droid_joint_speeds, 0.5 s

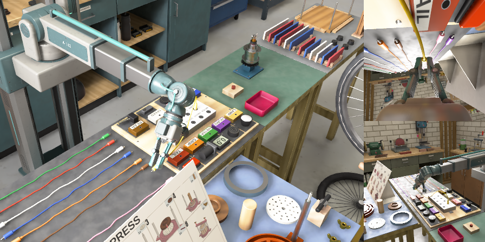R joints -3 88 118 91 -41 -82 -86, 754 -107 63, 16 -65 -75, 99 10 12, 11. Torso joints 624. Camera 1369 -743 960, -49 60 -63, 75 66 5

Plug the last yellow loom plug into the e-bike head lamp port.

[-0.19, 0.15, 0.002, 0.004, 0.51, -0.09, 1.01, 1.00, 0.000]
